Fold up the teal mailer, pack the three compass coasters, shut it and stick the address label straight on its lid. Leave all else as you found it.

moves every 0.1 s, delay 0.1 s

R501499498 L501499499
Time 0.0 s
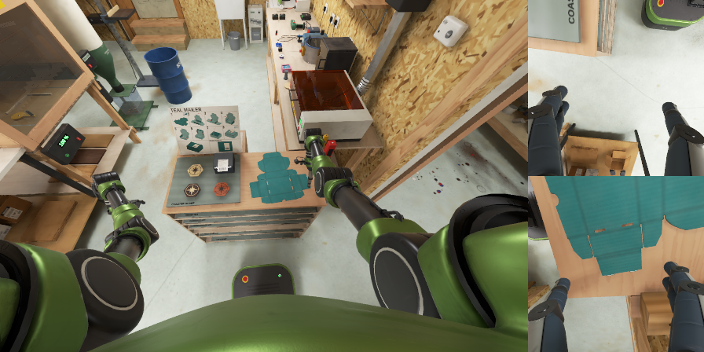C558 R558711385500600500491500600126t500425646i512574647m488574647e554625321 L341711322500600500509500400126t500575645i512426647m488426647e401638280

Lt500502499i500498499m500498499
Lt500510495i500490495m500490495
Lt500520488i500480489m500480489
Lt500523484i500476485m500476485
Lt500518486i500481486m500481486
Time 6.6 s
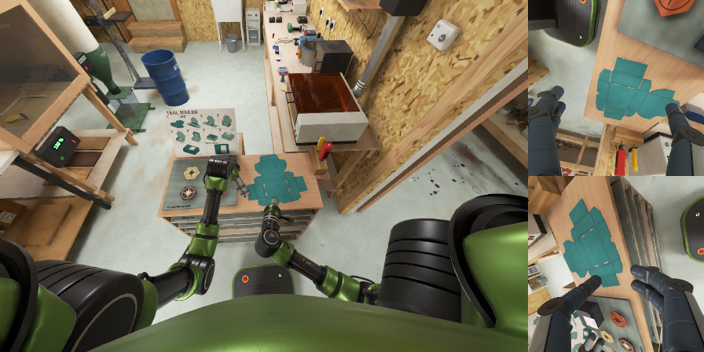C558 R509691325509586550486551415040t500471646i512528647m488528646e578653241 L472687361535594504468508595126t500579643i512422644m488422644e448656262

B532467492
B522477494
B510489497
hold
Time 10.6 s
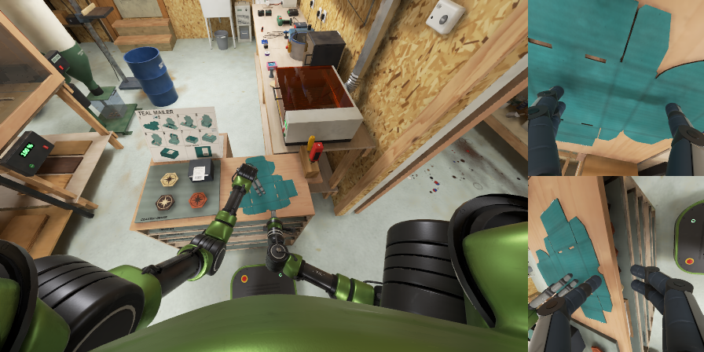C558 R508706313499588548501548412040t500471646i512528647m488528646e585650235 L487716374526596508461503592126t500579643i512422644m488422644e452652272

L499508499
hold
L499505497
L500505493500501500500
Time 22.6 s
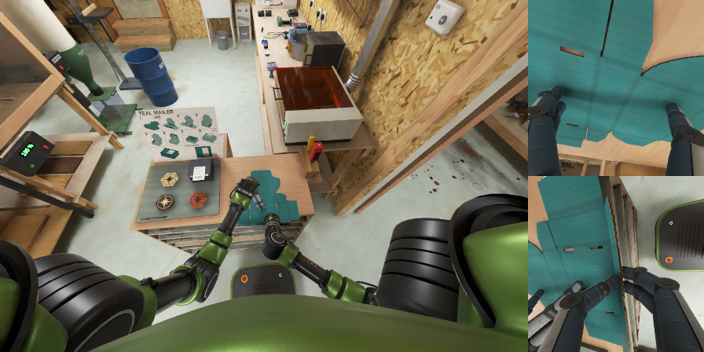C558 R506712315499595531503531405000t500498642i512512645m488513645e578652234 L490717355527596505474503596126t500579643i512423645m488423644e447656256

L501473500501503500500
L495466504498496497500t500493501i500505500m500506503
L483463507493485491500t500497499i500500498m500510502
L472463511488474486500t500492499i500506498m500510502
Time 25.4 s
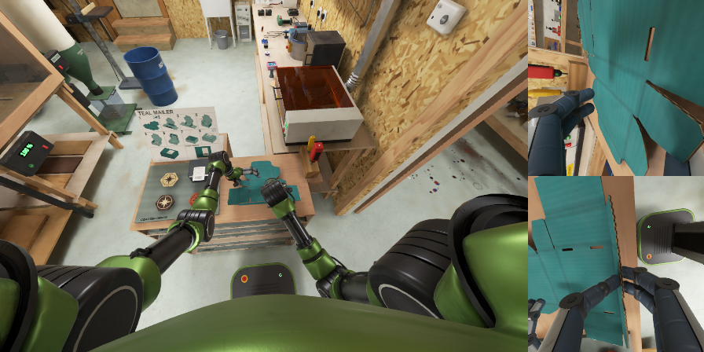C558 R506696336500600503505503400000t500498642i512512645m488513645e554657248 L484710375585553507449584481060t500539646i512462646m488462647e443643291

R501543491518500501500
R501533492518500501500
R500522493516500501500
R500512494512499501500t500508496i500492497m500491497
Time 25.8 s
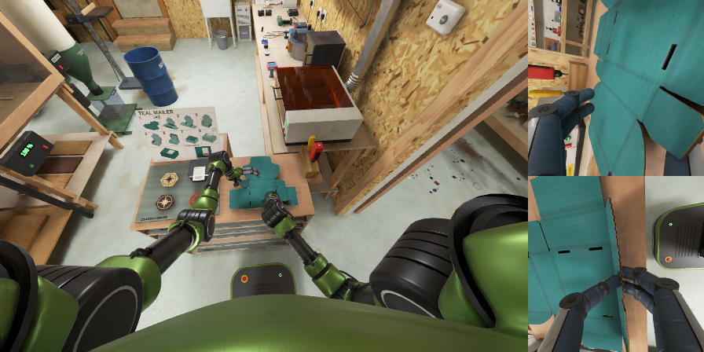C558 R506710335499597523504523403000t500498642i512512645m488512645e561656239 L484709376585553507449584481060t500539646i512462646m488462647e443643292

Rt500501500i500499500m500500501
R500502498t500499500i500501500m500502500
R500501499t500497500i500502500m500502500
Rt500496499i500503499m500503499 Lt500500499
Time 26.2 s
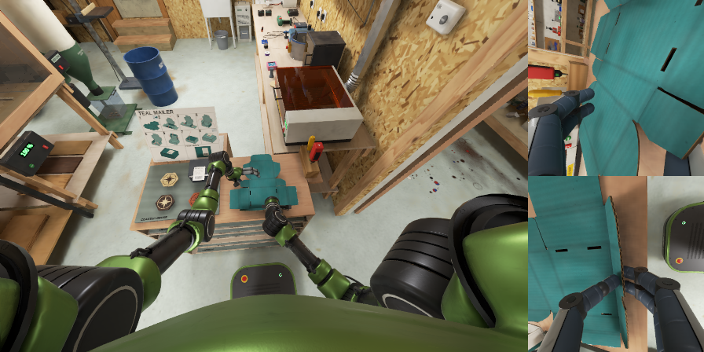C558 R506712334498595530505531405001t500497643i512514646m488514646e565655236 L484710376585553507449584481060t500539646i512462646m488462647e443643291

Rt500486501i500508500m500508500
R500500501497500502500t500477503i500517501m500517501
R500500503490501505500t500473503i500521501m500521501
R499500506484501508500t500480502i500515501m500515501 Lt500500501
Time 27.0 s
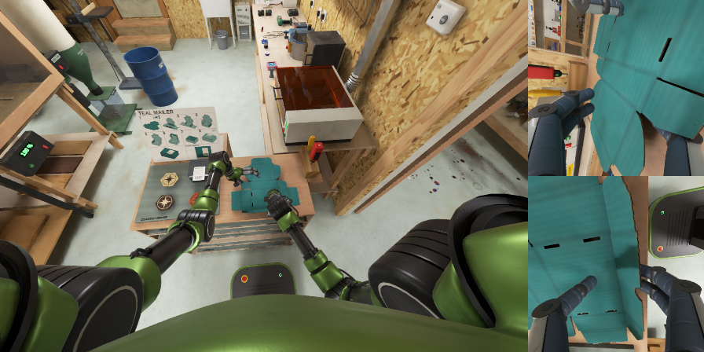C558 R506712336487599507502507400055t500464646i512536646m488536647e559656240 L484710376585553507449584481060t500540646i512462646m488462647e443643291

R498500508478500511500
R498502506482500509500
R499507504
R500512501
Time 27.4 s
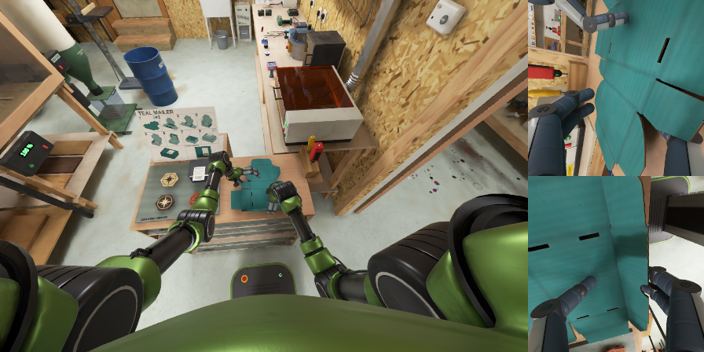C558 R504713339475596484502484401055t500464645i512536646m488537647e552657249 L484710375585553507449584481061t500540646i512462646m488462647e443643291

R500516499
R500516497t500497501 Lt500498499
Rm500498500
Rt500494502
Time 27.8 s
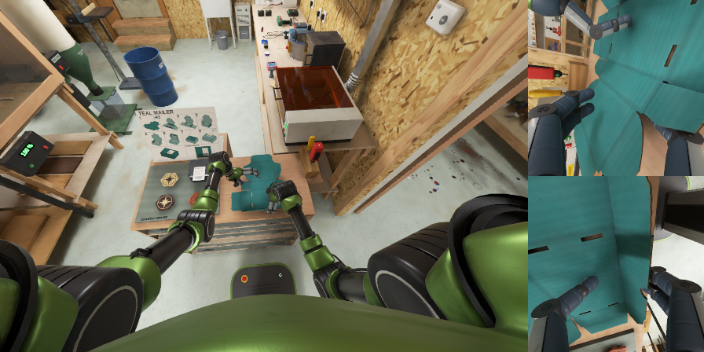C558 R504715340474595484502484401052t500467644i512536646m488537647e552657252 L484710376585553507449584481061t500541645i512462646m488462647e443643292

Lt500497500
Rt500492502
Rm500498500 Lt500496500
Rt500491502 L500499500502501500500t500499500i500504500m500504500
Rt500490503 L500501497508507500500t500496500i500503500m500503500
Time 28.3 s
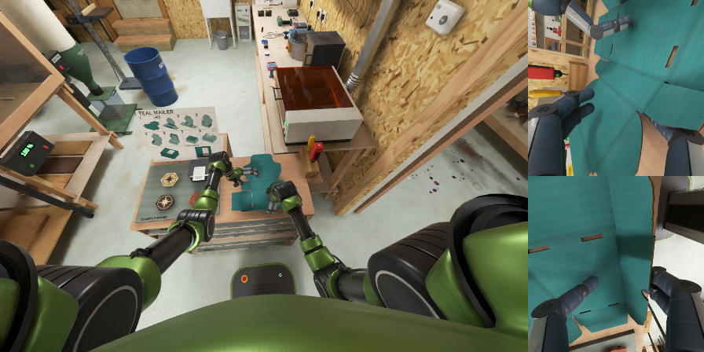C558 R504715340474595485502485401052t500467644i512536646m488536647e552657251 L484710376585552507449584481061t500541645i512462646m488462647e443643292

Rt500489503 L499503494516513499500t500489499i500507500m500508499
Rt500488503 L499505492521518499500t500481496i500512498m500512497
L499506491524520498500t500480496i500513498m500513498
Rt500487502 L500503491524519500500t500481495i500512497m500511497
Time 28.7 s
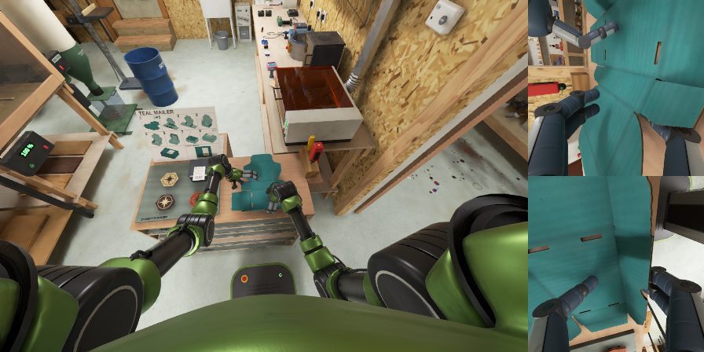C558 R504715340474595485502485401052t500466645i512536646m488536647e552657251 L484711374586551504449586504043t500532644i512472645m488472645e443645289

L500500490525518502500t500487497i500506499m500506499
Rt500486502 L500497488525517504500
Rt500485502 L500497487525516505500t500495499i500499501m500499501
L499497487524515504500t500485496i500510498m500510498
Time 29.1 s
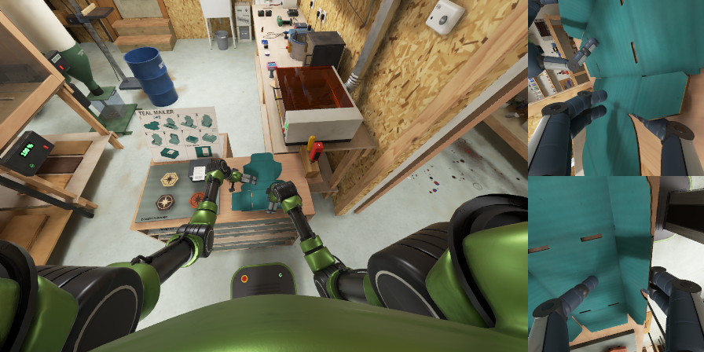C558 R504715340474595485502485401052t500466645i512536646m488536647e552657251 L483711371585552500452579539025t500523642i512480644m488480644e443648282

Rt500484502 L499498487523515503500t500487497i500509499m500509499
Rt500483502 L499499486523515503500t500486496i500510498m500510498
L499499486523515503500t500491497i500504499m500504499
Rt500483501 L500497482526513503500t500497500i500499501m500499501
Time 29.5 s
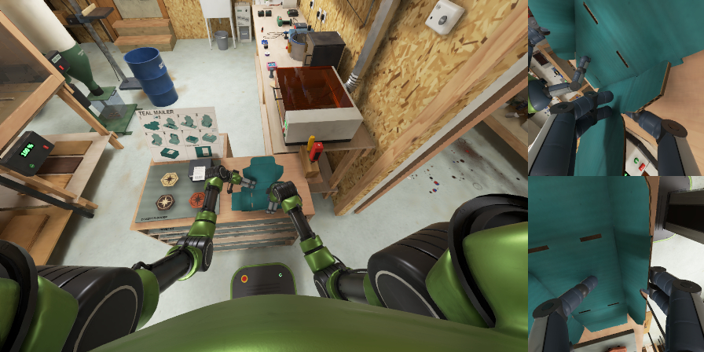C558 R504715340474595485502485401053t500466645i512536646m488535647e552657251 L483710368583556500458562566008t500514641i512489642m488489642e442652273

Rt500482501 L501496478527510503500t500506503i500491503m500492503
L501497481521505502500t500511504i500487504m500488504
Rt500481501 L500500488t500510503m500489503
Rm500500499 L501504500503501505500t500507502
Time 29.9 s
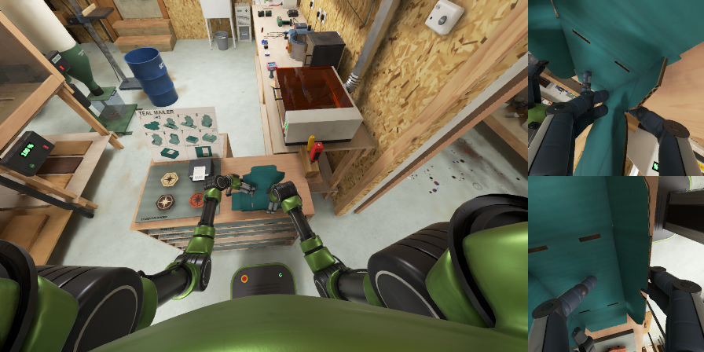C558 R504715340474595485502485401054t500464645i512536646m488535647e552657252 L483709363581558507464540585026t500523645i512480646m488480646e442656260

Rt500482501m500501500 L499509509500501510500
Rm500501500 L488512513500502516500
L476513512501503520500t500498500
Rt500482501 L467511507503504520500t500497500
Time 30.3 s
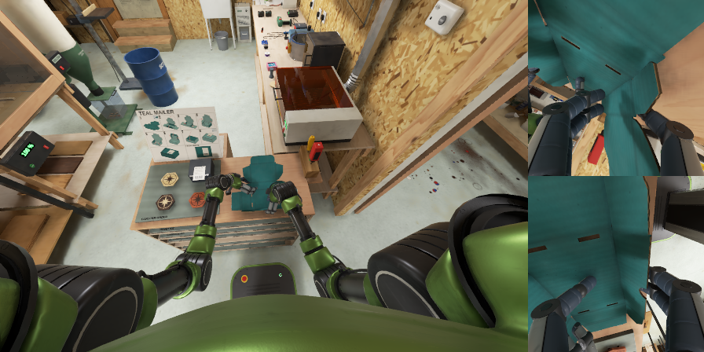C558 R504715340474595485502485401055t500464645i512536646m488536647e552657252 L481711365574567507462533586036t500529646i512477646m488476646e443656261

L465507503504504519500t500498499
Rt500481501 L466505501504504517500t500495498i500503499m500503499
L469505500504503515500t500492498i500506499m500506499
L479504500502502511500t500491497i500507498m500507498
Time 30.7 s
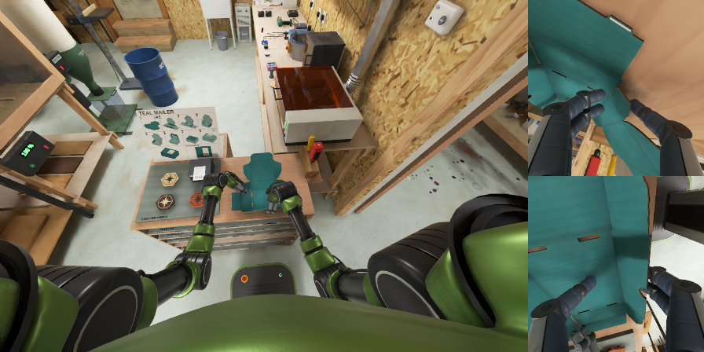C558 R504715340474595485502485401055t500464645i512536646m488536647e552657252 L469714366559581507460521589030t500525645i512478646m488477646e442655262

L489503500t500500501i500499501m500500501
Lt500504501i500496501m500496501
Lt500505502
hold
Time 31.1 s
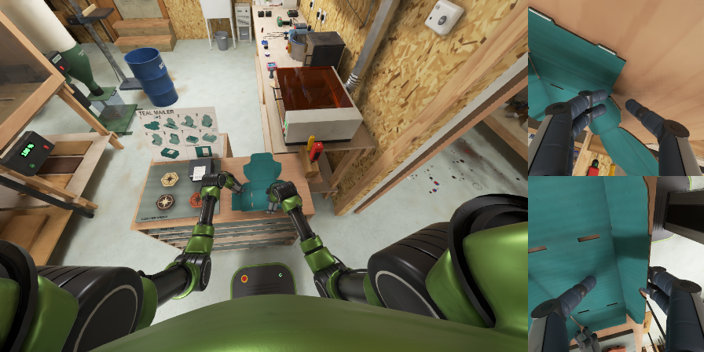C558 R504715340474595485502485401055t500463645i512536646m488536647e552657252 L465715366553585508460517590027t500523645i512479646m488479646e442656261

hold
Rt500481500
hold
Rt500480500 L499502503
L499502504
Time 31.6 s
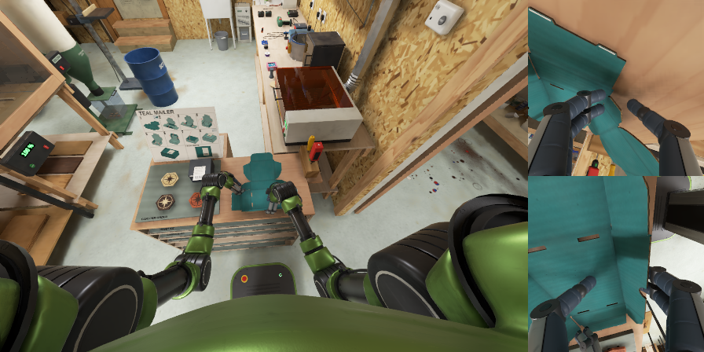C558 R504715340474595485502485401056t500463645i512536646m488536647e552657252 L465715366552585508460517590030t500524646i512478646m488477646e442656261

Rt500481501
Rt500481501
hold
hold
L500496504496503504500t500499500
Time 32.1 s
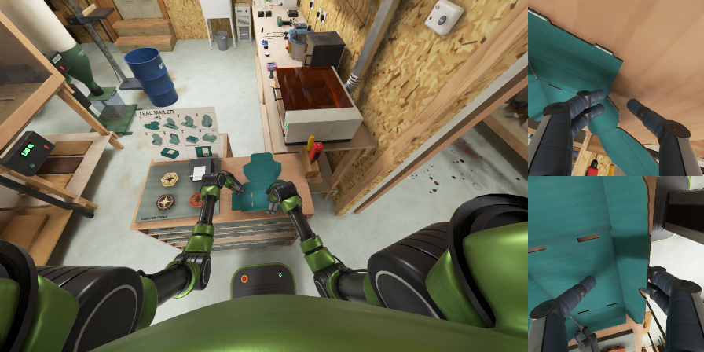C558 R504715340474595485502485401056t500463645i512536646m488536647e552657252 L465715367552585508460517590030t500524646i512478646m488477646e442656261

L500492506491506508500t500493498i500504499m500505499
L499497508490507510500t500497500i500503500m500503500
L501506506491506508500t500495498i500504499m500504499
L507509504t500488496i500509498m500509498
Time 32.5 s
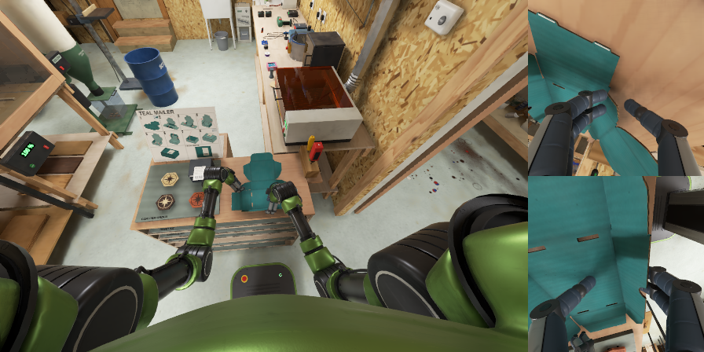C558 R504715340474595485502485401056t500463645i512536646m488536647e552657252 L465714368546589498463521591023t500520645i512480646m488480646e443654267

L514506503t500499500i500501500m500501500
L519503500499501501500t500495499i500504499m500504499
L519500498t500507503i500496502m500497502
L513496494t500506502i500496502
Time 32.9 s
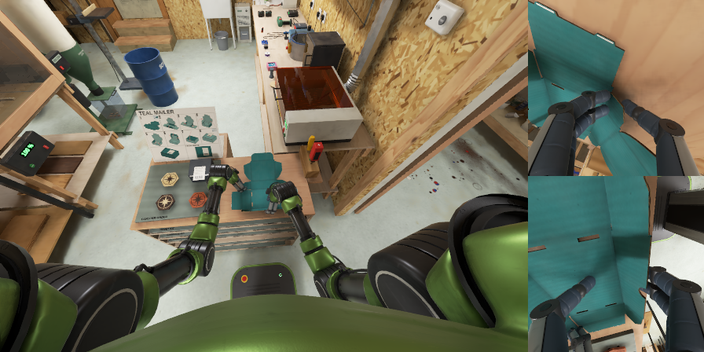C558 R504715340474595485502486401056t500462645i512536646m488536647e552657252 L469716368543590494465523591014t500515644i512484645m488484645e444653270

L508491490t500507502m500497501
L506486488t500502501i500499501
L508484487
Rt500482501 L512483489i500501500
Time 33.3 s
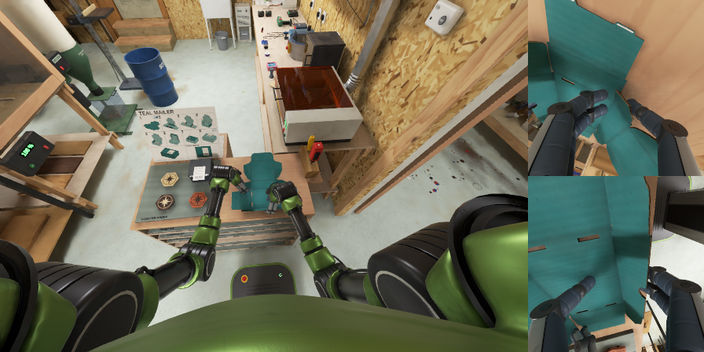C558 R504715340474595485502486401056t500462645i512536646m488536647e552657252 L472713364543590494465523591024t500522646i512480647m488481646e445654267

L517485492t500498499
L521489495t500497499
L523493498
L524498501t500497499
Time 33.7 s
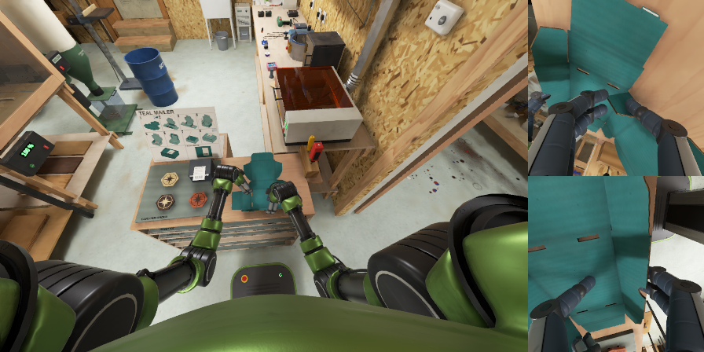C558 R504715340474595485502486401057t500462646i512536646m488536647e552657252 L478708362543590494465523591023t500521646i512481647m488481646e445655265

L524502505
L523507508
Rt500483501 L518510509
L508504503
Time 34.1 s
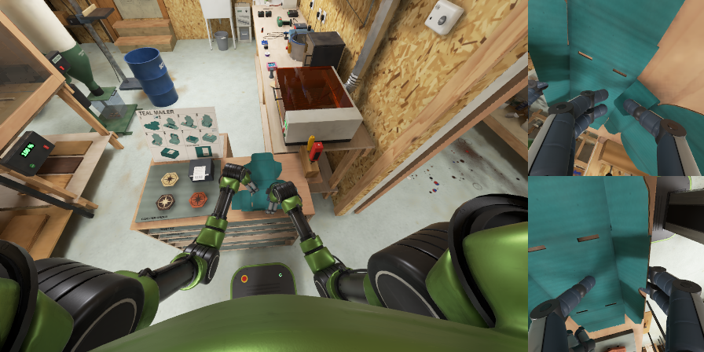C558 R504715340474595485502486401057t500462646i512536646m488536647e552657252 L485709363543590493465523591021t500519645i512481647m488481646e447654267

L497492498
L493472495
R500512499t500483501 L492460493501499500500t500501500
L484471479505498500500t500501501
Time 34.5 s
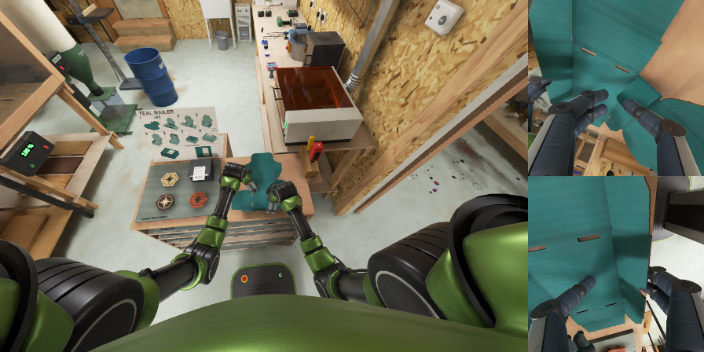C558 R504715340474595485502486401056t500462646i512536646m488536647e552657252 L485704362543590494465523591020t500519645i512481647m488481646e448654267

L473493459509496501500
L463513444512494501500
L459520437514493501500
Rm500499500 L459523438514493501500
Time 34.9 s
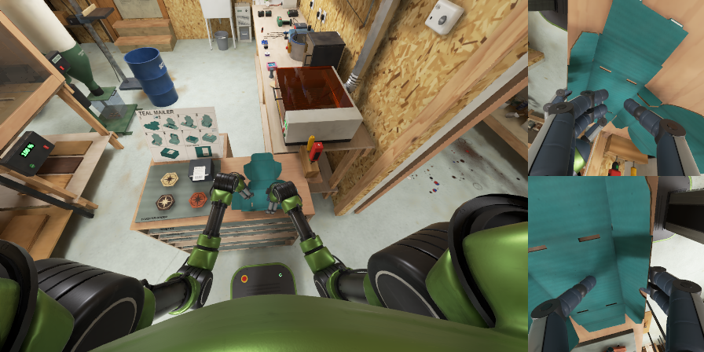C558 R504715340474595485502486401056t500463646i512536646m488537647e552657252 L476701349542591505460513591021t500520646i512481647m488481646e444657251

L462526442514494501500
L470532453511495501500
L479537466508496501500
Rt500484501 L495530483
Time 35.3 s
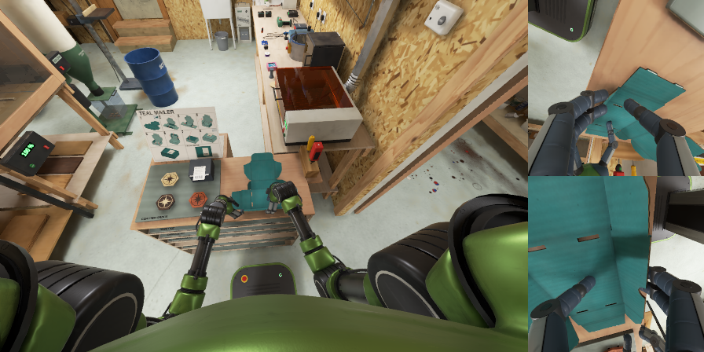C558 R504715341474595486502486401057t500462646i512536646m488536647e552657252 L465710332540589522454499589021t500520646i512481647m488481646e439655222

L509518497
L517507507
L517501513
L511498518
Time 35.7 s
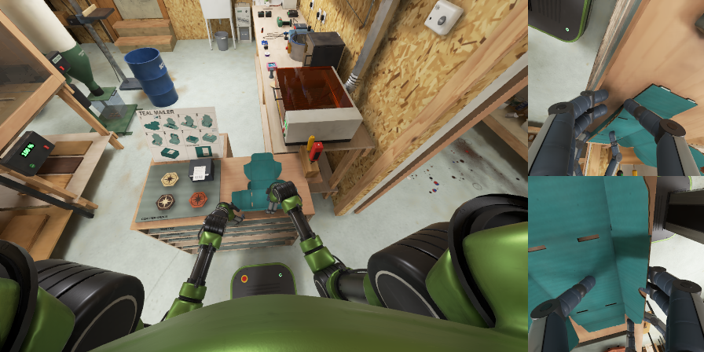C558 R504715341474595486502486401056t500462646i512536646m488536647e552657252 L467716329539589525453496588021t500520646i512481647m488481646e437654217

L504495521
Rt500485501 L502491523
L504490522
L509490521
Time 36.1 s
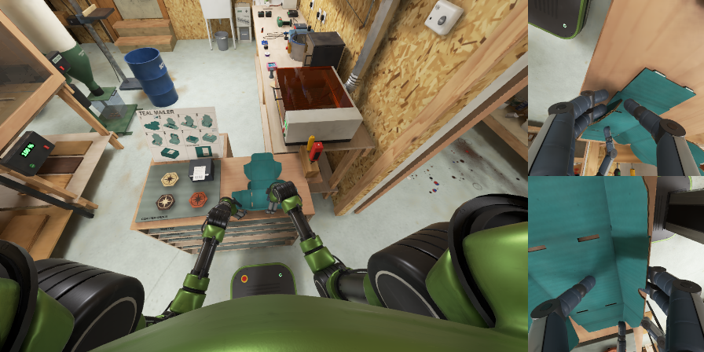C558 R504715341474595486502486401056t500462646i512536646m488536647e552657252 L469714336539589524453497588022t500520646i512481647m488480647e438655222

L513491519
L517492516m500501500
L520495513
L523498508m500502500
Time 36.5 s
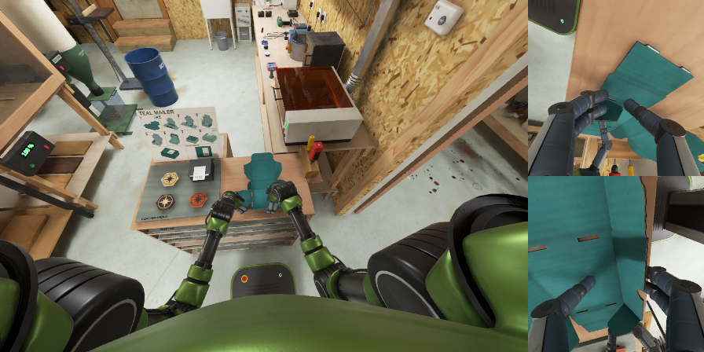C558 R504715341474595486502486401056t500463646i512536646m488536647e552657252 L473711341539589524453497588022t500520646i512481647m488480647e438656228

Rt500485500 L524501504
L523504499
L520505496
L507503500
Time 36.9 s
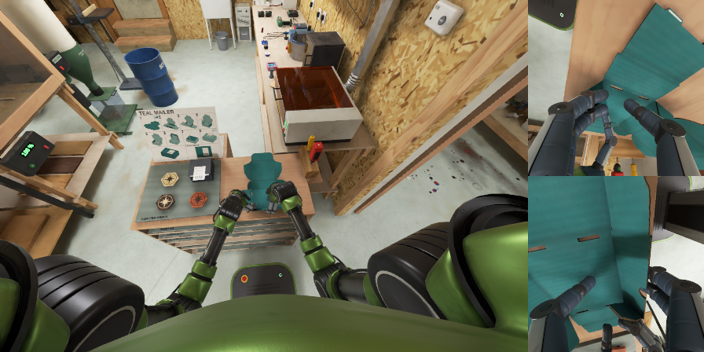C558 R504715341474595485502486401056t500463645i512536646m488536647e552657252 L481710342539589524453497588020t500520646i512482647m488482646e438657232

L496495505i500498500m500499500
L491477507i500496500
Rt500486501 L493461506
Rm500497499 L497465503i500499500m500499500
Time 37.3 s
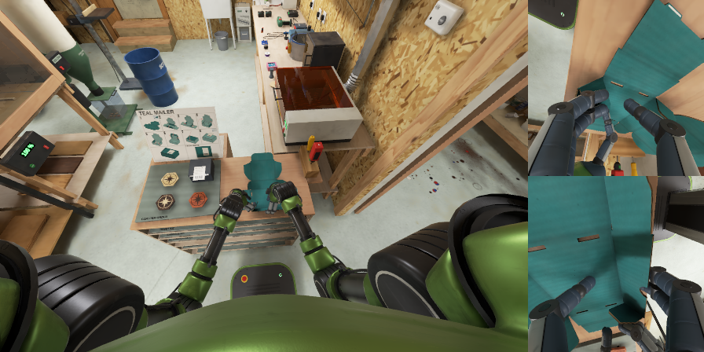C558 R504715341474595486502486401057t500462645i512536646m488537647e552657252 L480707342540589524453497588021t500520646i512481646m488482646e438657232

L499479502
Rt500486502
Rm500498500
hold
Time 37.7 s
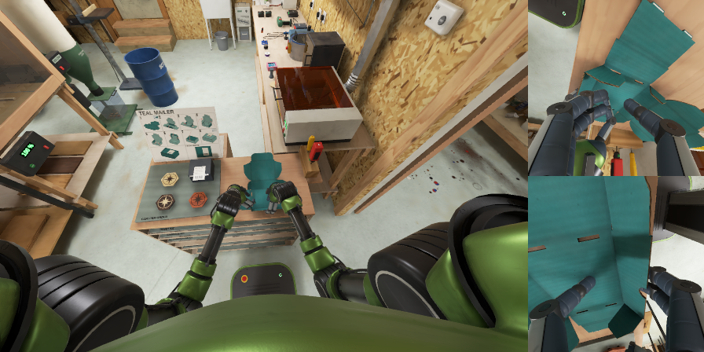C558 R504715341474595486502486401056t500463645i512536646m488536646e552657252 L480699343539589524453497588021t500520646i512481646m488481646e438657233

hold
hold
hold
L491500511487500493500t500504500i500497500m500496500
L483498520476500485500
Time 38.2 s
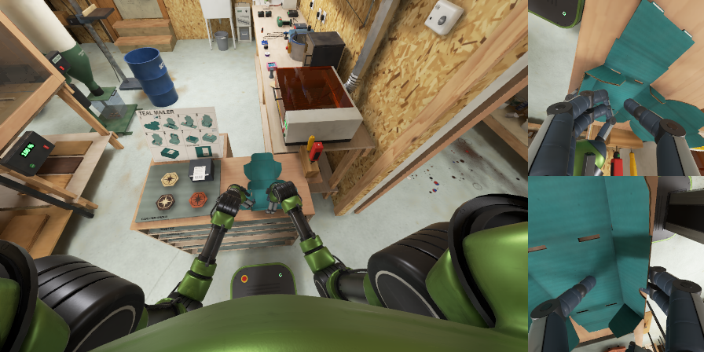C558 R504715341474595486502486401056t500463646i512536646m488536646e552657252 L480699343539589524453497588021t500520646i512481646m488481646e438657233

Rm500499500 L477496528474494477500t500507500i500493500m500493500
Rm500500501 L476497531478487474500t500503500i500497500m500497500
L478506540480480473500t500508500i500492500m500492500
L481515549479476473500t500503500i500497500m500497500
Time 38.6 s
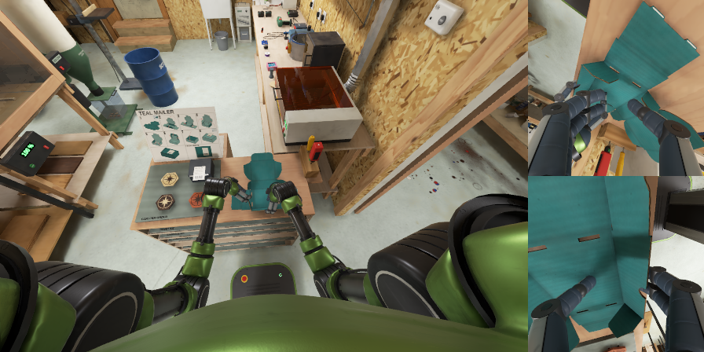C558 R504715341474595486502486401055t500463646i512536646m488536647e552657252 L474699349557582506451529582033t500526646i512475647m488476647e442657247

Rm500499500 L486525554476475473500t500509500i500491500m500491500
Rm500500499 L492530551475476475500t500503500i500497500m500497500
L502528540476480479500t500509500i500491500m500491500
L513521526479484484500t500503500i500497500m500497500
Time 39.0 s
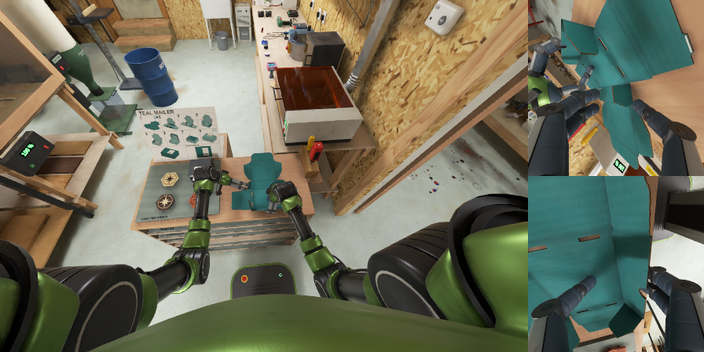C558 R504715341474595486502486401055t500463646i512536646m488536647e552657252 L470705365579561506447564555047t500533646i512469647m488469647e440654267

L525512513486490490500t500509500i500491500m500491500
L534504504t500503500i500497500m500497500
Rt500484500 L537499498500499499500t500509500i500490500m500490500
Rm500499500 L535496495505502501500t500503500i500496500m500496500
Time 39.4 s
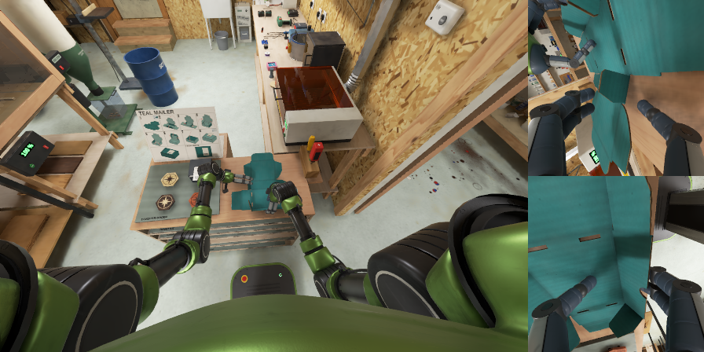C558 R504715340474596486502486401055t500464646i512536646m488537646e552657252 L476709372587550507451580534061t500540646i512462647m488462647e440650278

L526493491510506502500t500510500i500490500m500490500
Rt500484501 L516490487514509503500t500504500i500496500m500496500
L509489484516510505500t500510499i500490500m500491500
L505491482515510506500t500506499i500495500m500495500
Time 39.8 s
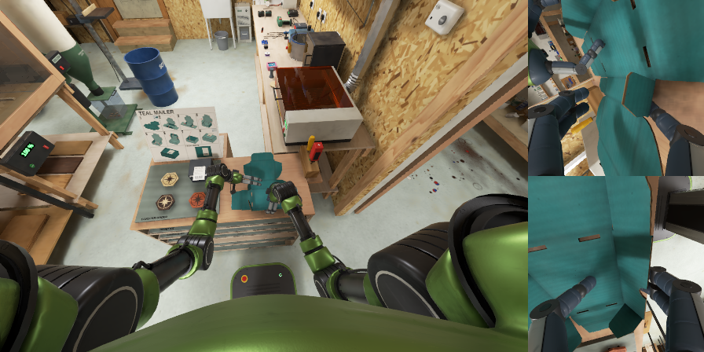C558 R504715340474595485502486401055t500463645i512536646m488536646e552657252 L486707369586551507452576544078t500549646i512454647m488454647e443652273

L504493482514509506500t500511499i500491500m500491500
L504496482513509506500i500495500m500495500
L504499484512508506500t500510500i500491500m500491500
L503501486510507506500t500505500i500494500m500494500
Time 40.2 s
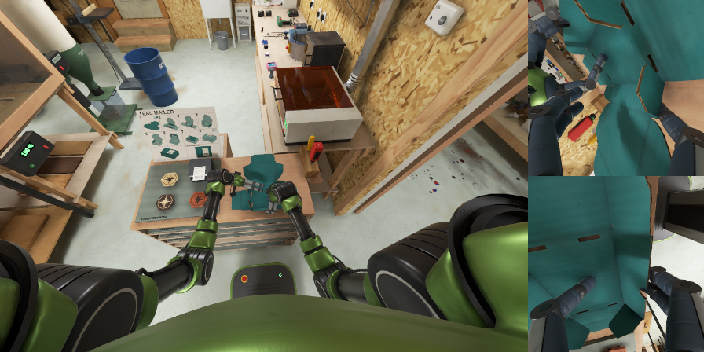C558 R504715341474595485502485401055t500463645i512536646m488536646e552657252 L487705363583556507452563561099t500562645i512445647m488446647e443655263

L503500490506505505500t500507500i500492500m500492500
L503499493t500504500i500494499m500493499
Rt500483502 L504499495t500505500i500493499m500492499
L503499495501501500500t500503501i500494500m500494500
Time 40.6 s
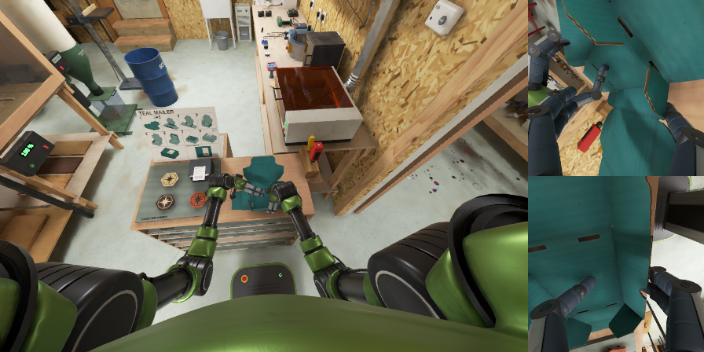C558 R504715341474595485502485401056t500463645i512536646m488536646e552657252 L488704359580560506453554570119t500573644i512437647m488437647e443656258

L502502493505505502500t500503501i500493500m500493500
L501506491509510505500t500499502
L500509489513515507500t500500502i500494499m500494499
L499512488515517508500t500501500i500492497m500493497
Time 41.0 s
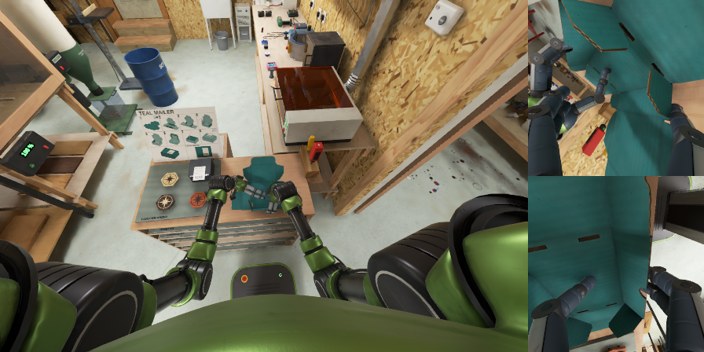C558 R504715341474595486502486401056t500463646i512536646m488536646e552657252 L488704357578562506455549575126t500582642i512428647m488428647e443656255

Rt500483501 L498514487516518508500m500494497
L497515487516519509500t500494503i500498499m500498499
L496516488516518509500t500498501i500494497m500494497
L496516489515518508500t500493503i500498499m500498499
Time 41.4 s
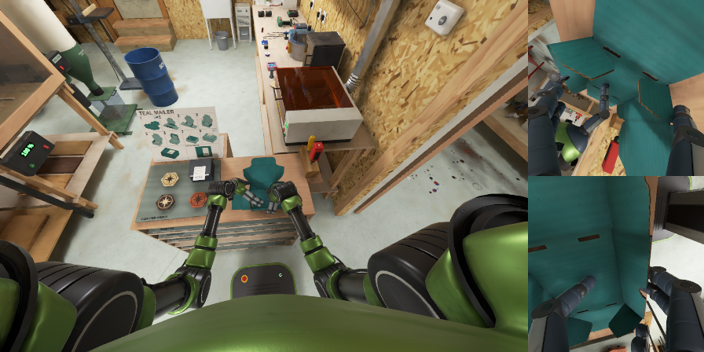C558 R504715341474596486502486401056t500463646i512536646m488536646e552657252 L487708353572569504467530590126t500588639i512422644m488422644e443657250

L496517490514517507500t500499499i500492495m500492495
L496516492512515506500t500492503i500499499m500499499
L497513495508511505500
L498507500t500496502i500504502m500505503
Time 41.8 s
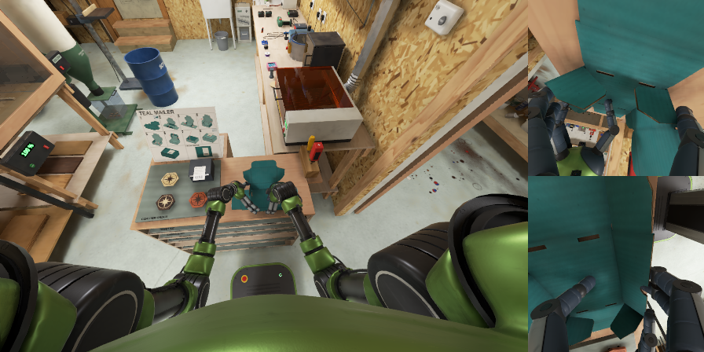C558 R504715341474596486502486401058t500462646i512536646m488538647e552657252 L485712350566575504482511598126t500590637i512412639m488416641e442657246

Rm500498500 L498504503t500499500m500501500
Rm500497500 L498503504t500490505i500512506m500508504
L498503505t500479509i500520508m500516506
Rt500484500 L497502506t500472511i500526510m500523508
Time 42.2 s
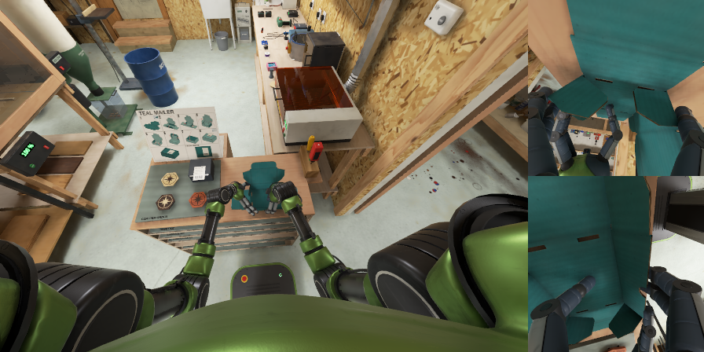C558 R504715341474595486502486401057t500462646i512536646m488536647e552657252 L484713350565576503486508599126t500588637i512412638m488416641e442657246

Rm500501500 L498504506t500477508i500524509m500523508
Rt500485500m500501500 L499503505t500469508i500530506m500534506
Lt500472505i500524503m500528503
L501503499t500474503i500522502
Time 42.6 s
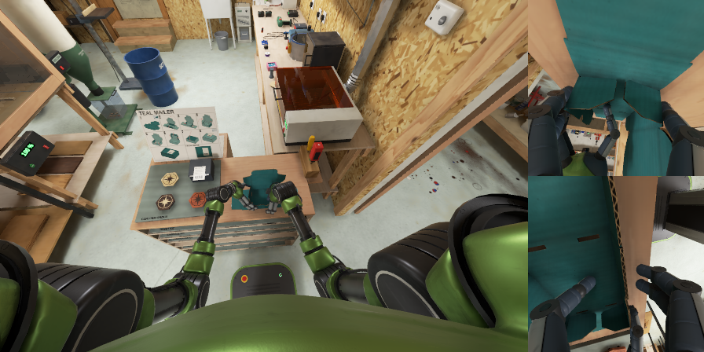C558 R504715341474595486502486401056t500463645i512536646m488535647e552657252 L483713351565576503486507599112t500566646i512437648m488436648e442657247

L501503498i500522502
Rt500485501 L501503497i500522502
L501503496
L501503495
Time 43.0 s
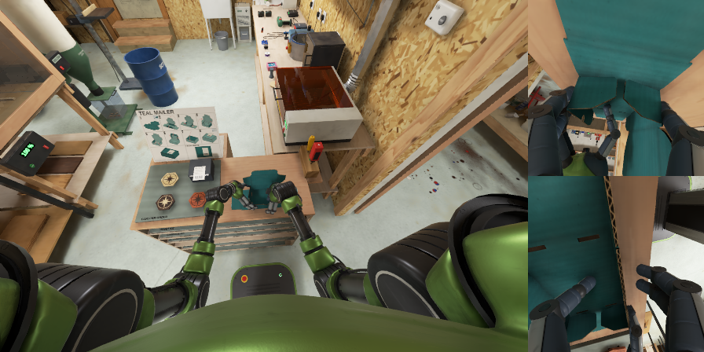C558 R504715341474595485502485401056t500463645i512536646m488535647e552657252 L483713351565576503487507599111t500566646i512439648m488438648e442657247

hold
Rt500484502
Lt500473504m500519502
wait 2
R504493497t500483501
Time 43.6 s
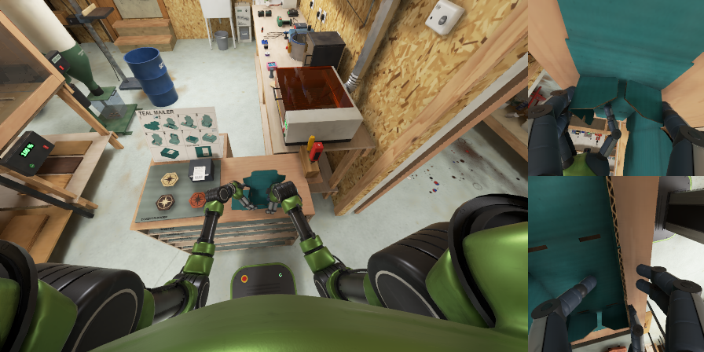C558 R504715340474595485502486401055t500464646i512536646m488535647e552657252 L483713350565576503487507599111t500567646i512440648m488439648e442657246

R507475498496501500500t500494501i500497500m500498500 Lt500474504i500521502
R506462503t500504500m500497500
R507457508499502501500t500520497i500493499m500492499
R522470515501507503500t500525494i500488497m500487497 Li500523502
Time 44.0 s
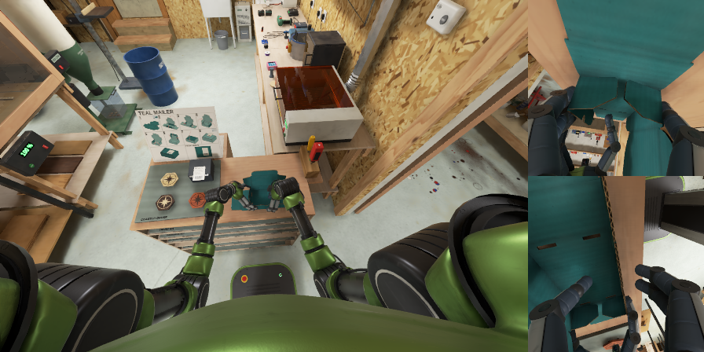C558 R506707340474595483501483402056t500461646i512534646m488534647e552657251 L483713349565576503487507599111t500567646i512440648m488438648e442657245

R543485522503513506500t500501499i500494500m500495500
R559497528504519509500t500501501i500497501m500497501
R563503532505520510500t500500503i500498502m500498502
R550507543505517508500t500505501i500497501m500496501 L501503498t500476503i500524502m500518501
